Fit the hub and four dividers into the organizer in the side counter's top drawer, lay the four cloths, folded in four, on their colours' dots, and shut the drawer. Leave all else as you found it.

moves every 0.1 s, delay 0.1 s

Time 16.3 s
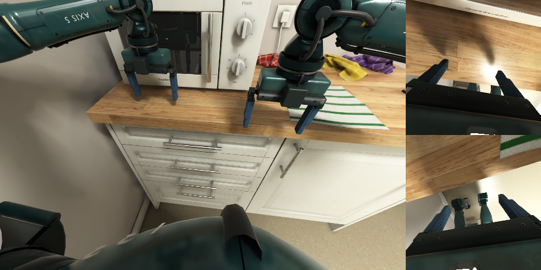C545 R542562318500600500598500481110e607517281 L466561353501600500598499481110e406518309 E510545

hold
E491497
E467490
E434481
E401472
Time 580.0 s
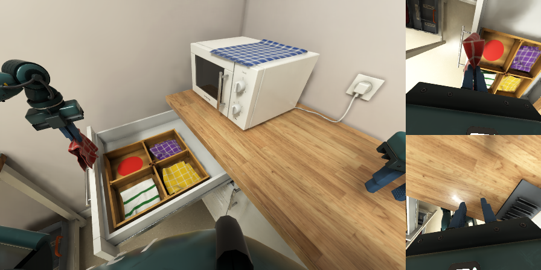C542 R593574288500600500592500461034e636535228 L394591340500600500586500551004e371538267 E508542

L487519493
L494510496
hold
hold
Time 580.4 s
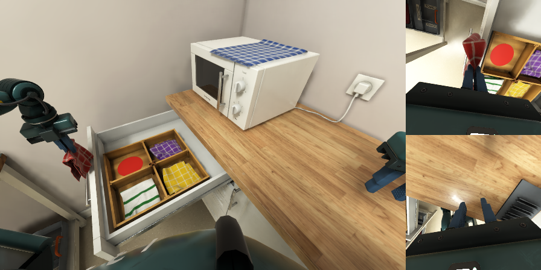C542 R593574287500600500592500461034e636535228 L389598337500600500586500551004e370539264 E508542

hold
hold
L501505501
L501511501
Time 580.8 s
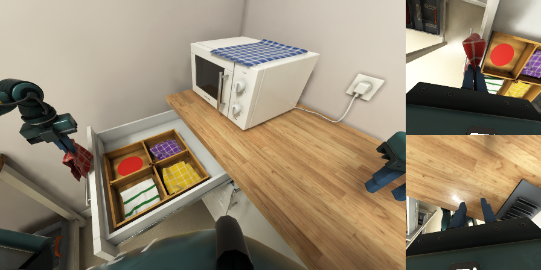C542 R593574287500600500592500461034e636535228 L389598337500600500586500551004e370539264 E508542

L501517501
L503519501
L508518504
L513515508
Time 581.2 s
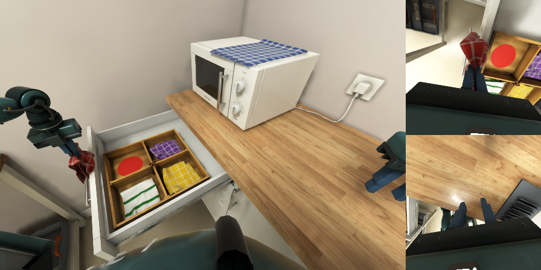C542 R593574287500600500592500461034e636535228 L390604338500600500586500552004e371540265 E508542

Re500501500 L515512510e506495516
L516512510
L515511509500499501500
L514514508499500502500
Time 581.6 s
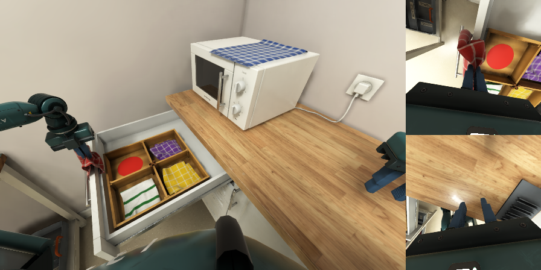C542 R593574287500600500592500461034e636535228 L397611342500600500586500552004e374539273 E508542

L514514508498500503500
L513514508498500503500
L513515508498500504500
L513515508498500504500
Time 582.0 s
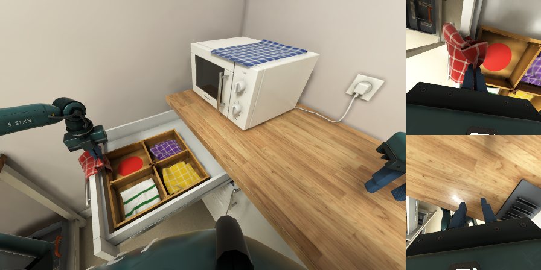C542 R593574287500600500592500461034e636535228 L402616345496600497585505552004e377539279 E508542

L513515508498500504500
L512515508497500504500
L512515507497500505500
L512515507497500505500
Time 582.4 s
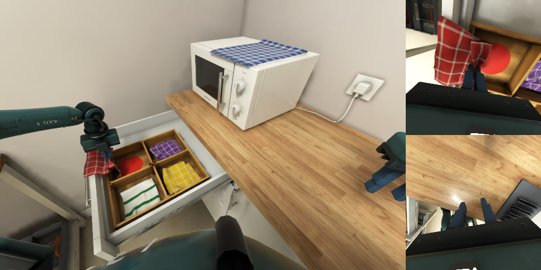C542 R593574287500600500592500461034e636535228 L408624349489599493585513551004e384540291 E508542

L512515507497500505500
L512515508497500505500
L511515507497500505500
L511515507497500506500
